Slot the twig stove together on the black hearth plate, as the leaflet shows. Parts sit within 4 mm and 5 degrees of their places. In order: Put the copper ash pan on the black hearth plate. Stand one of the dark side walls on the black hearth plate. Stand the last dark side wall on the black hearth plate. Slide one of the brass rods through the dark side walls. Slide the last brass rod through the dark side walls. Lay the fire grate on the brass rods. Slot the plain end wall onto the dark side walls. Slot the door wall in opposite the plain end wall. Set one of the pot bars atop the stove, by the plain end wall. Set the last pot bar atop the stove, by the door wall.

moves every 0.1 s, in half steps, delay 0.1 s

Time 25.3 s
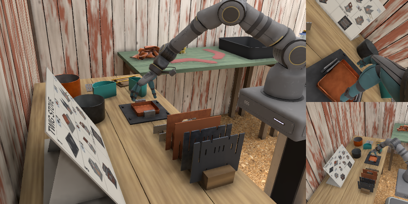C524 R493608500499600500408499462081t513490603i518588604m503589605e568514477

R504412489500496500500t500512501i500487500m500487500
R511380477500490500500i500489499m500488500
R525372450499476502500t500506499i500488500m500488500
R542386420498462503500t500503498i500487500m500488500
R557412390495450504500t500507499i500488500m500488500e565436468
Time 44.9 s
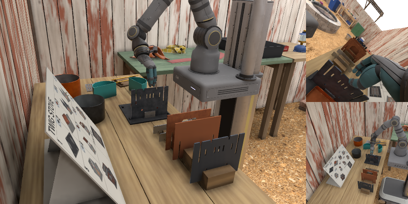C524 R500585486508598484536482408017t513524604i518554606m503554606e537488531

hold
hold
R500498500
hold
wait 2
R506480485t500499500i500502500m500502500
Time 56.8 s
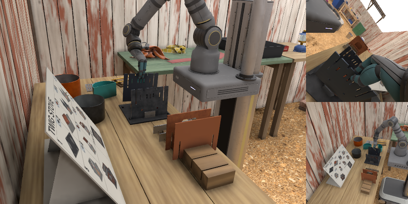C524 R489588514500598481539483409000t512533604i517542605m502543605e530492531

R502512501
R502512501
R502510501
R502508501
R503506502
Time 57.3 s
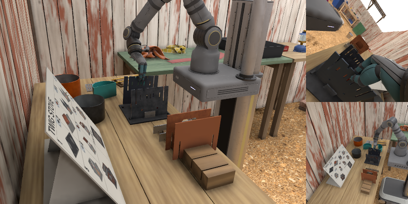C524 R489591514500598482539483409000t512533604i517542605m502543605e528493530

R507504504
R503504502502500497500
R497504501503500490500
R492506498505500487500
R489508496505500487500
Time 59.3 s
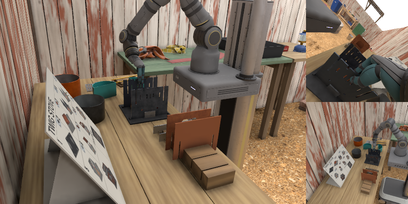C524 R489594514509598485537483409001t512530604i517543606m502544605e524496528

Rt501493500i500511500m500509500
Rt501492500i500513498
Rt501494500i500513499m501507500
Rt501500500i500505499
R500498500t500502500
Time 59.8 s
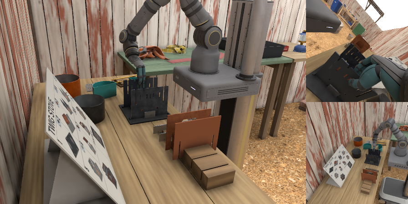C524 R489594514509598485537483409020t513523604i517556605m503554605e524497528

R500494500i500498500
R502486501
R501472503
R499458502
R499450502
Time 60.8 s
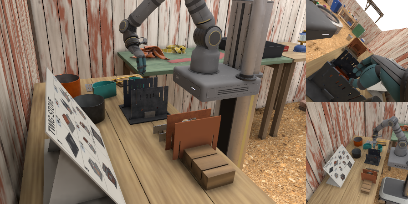C524 R489583514509598485537483409017t513525604i517555605m503554605e531491531

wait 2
Rt500499501i500501501m500499500
Rt500493502i500509502m500493495
Rt500481502i498521502m501485483
Rt500471500i496528499m502483469
Rt500472497i496525496m501490465
Rm501499477
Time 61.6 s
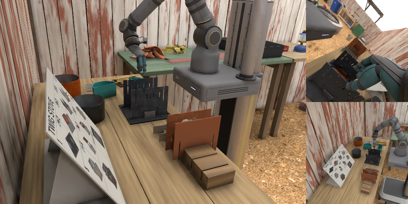C524 R489582514509598485537483409042t512503606i515578607m504537581e531491531

Ri499507498m500500488
Rm500500495
hold
hold
R490488522503500502500t501506501i500497501
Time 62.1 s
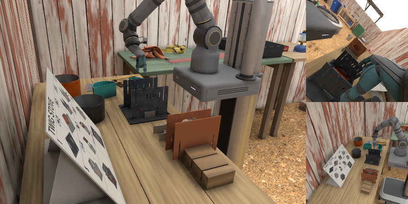C524 R489582514509598485537483409060t512490603i513589604m505537562e531491531

R482482547505498503500t501511498i500492501
R467494585510498506500t500515492i499489497
R456514615515496506500t500514487i500488491
R447532634518496508500t500511489i500488487e444536513
R445542642520496509500t500511494i500490490e434544517
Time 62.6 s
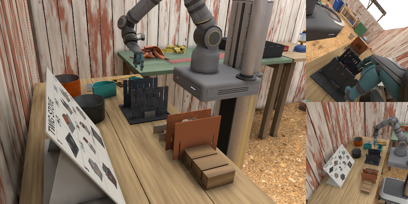C524 R484582528506599491539489408036t513507595i513574599m505537562e526494534

R446546644519496511500t501510497i501490494e433550523
R446550644519496511500t501511499i501490498e435556532
R447552643519496511500t501509500i501490500e437562540
R448554641520496509500t500501500i500499500e441566546
R446558640519496511500t500504498i501494497m500500498e444572553
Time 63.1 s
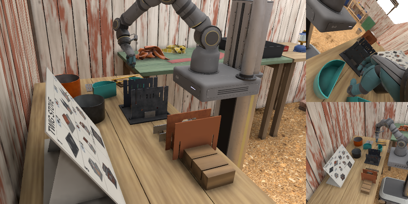C524 R472592557499600504541504409014t514522591i514559592m505537562e512506540

R448562636519496511500t500496500i501496500m500500501
R453570623517496510500t500501500m500500501
R461576602516496509500t500501501
R474574568t501503500
R485564538t500504498i500494498m500500499
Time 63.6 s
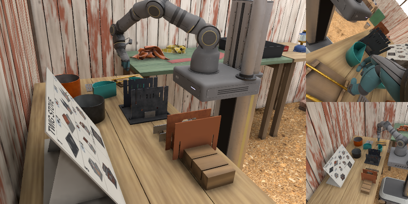C524 R463605583493599515544516412011t514522591i515555592m505537562e503522552

R494542515502500504500t501510496i502489495m500500497
Rt500500499i500499500m501500500
R497506501t500498502i499505502m500500501
hold
Rt500498501
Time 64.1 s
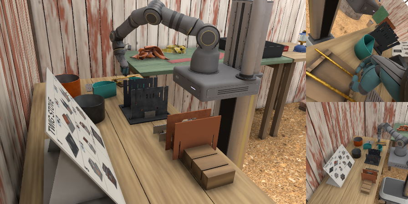C524 R461612586491598517543519412007t515525590i515553591m505537562e502525554

Ri500501500
hold
hold
R501500498
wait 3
R509502496500484500500
R516508496500470500500
R516514496500472500500
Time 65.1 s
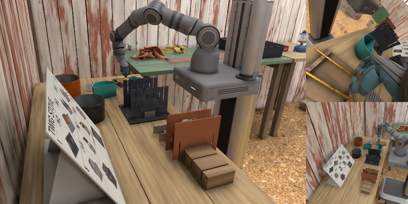C524 R462613586491598516547519414009t515524590i515555592m505537562e502525553

R511522497
R505530499
R503536499
R500534500
R500528500
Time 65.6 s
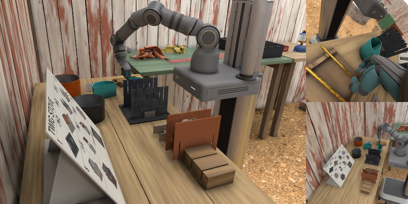C524 R464617585489598515555519419009t515524590i515555592m505537562e502526553

R500518500
R500508500
hold
hold
Rt500502500i500497500
Rt500505500i500495500
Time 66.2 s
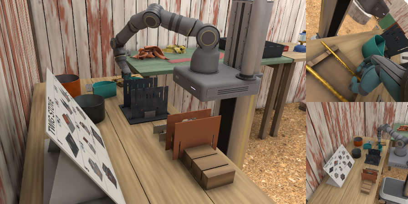C524 R464621585489598515555519419009t515524590i515555592m505537562e501529554

hold
Ri501495500
Ri501495500
Ri501495500
Rt500502500i500495500
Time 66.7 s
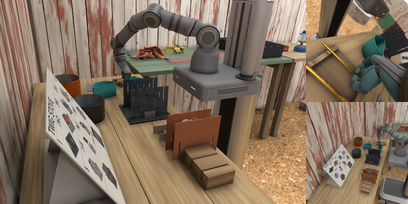C524 R464621585489598515555519419000t515529590i516547592m505537562e501529554

Rt500503500i500495499
Rt500501500
Rt501502499i501497498
Rt501506496i501494496m500500497
Rt501509495i502492494
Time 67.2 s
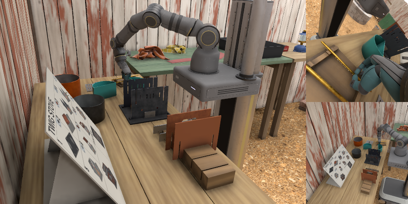C524 R464621585489598515555519419000t515530590i516544592m505537562e501528554

hold
Rt501510495i502491494m500500497
hold
Rm500500497
Rm500500497
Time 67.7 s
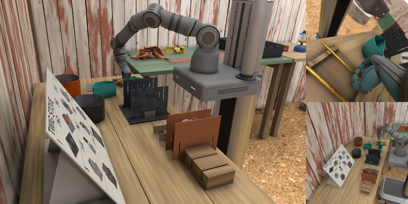C524 R464621585489598515555519419000t515531590i516544591m505537557e501529554

hold
hold
R500494500m500500498
R500486500
R500476500
R500466500m500501499
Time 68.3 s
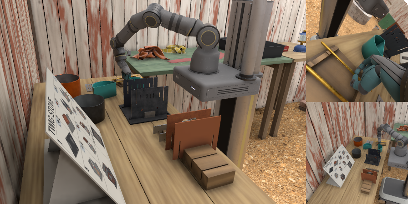C524 R464620585489598515555519419000t515531590i516544591m505537554e502527554

R500454500
R500446500
R500450500
R500458500
R498474499501498498500
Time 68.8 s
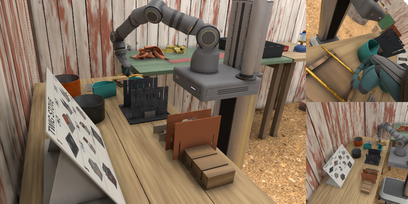C524 R464611585489598515555519419000t515532590i516544591m505538553e504522553

hold
hold
R500498500500500500500
hold
hold
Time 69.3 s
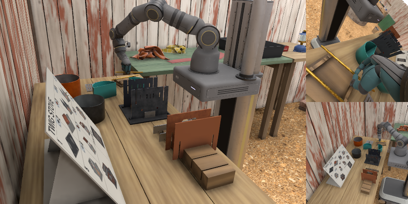C524 R464608585489598515556519419000t515532590i516544591m505538553e504521552

R501472498
R500444496
R507410481500496500500e524448475
R517394463501490498500
R528398436501482498500e551416456
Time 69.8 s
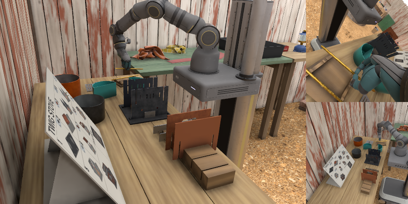C524 R464601585489598515556519419000t515532590i516544591m505538553e506517551

R541414410502476497500
R547438391502470497500
R552456380502466497500
R555470374502464497500
R557478371503464495500
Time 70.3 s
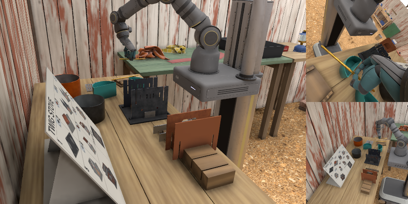C524 R472585567487598515569520430000t515532590i516544591m505538553e518500540

R558484369503464495500
R557486371505464496500
R557490371504464498500
R557492371504464498500
R557496371502464497500
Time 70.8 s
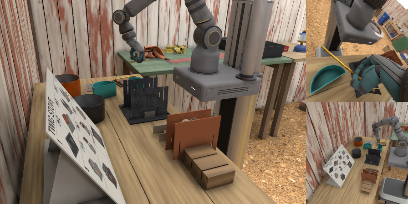C524 R484581538485598514586520453000t515532590i516544591m505538553e534489532

R557496371502464497500
R557498371504464498500
R557500371504464498500e528496468
R557504371503464499500e522502462
R557506371503464499500
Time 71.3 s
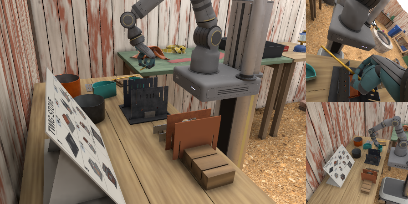C524 R496581511483598513595520477000t515532590i516544591m505538553e541488526

R556508373503464499500
R556508373504464498500
R556512373503464499500
R556516373503464499500
R557522374503464499500
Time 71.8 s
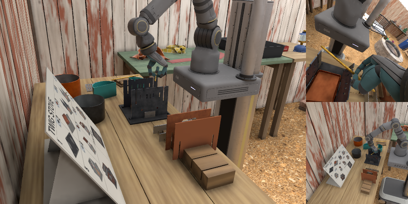C524 R507583485480597511598519502000t515532590i516544591m505538553e542491516

R556530375503464499500
R555544382503464499500
R549560392502464501500e500560417
R537586420502468501500
R525608450502476501500
